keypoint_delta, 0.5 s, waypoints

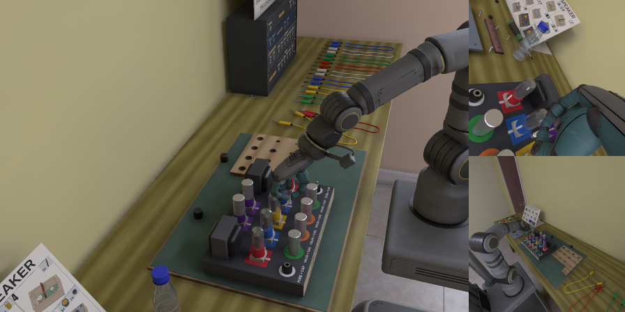R 81 621 756, 1 100 0, -99 1 -16, 0, tips 15 30 90, 16 45 92, 6 37 57. Base. Camera 781, -3 55 83, 100 5 0

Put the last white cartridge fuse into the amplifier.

R486561402504500499495500498t501503499i500497498m500500500 B500500500
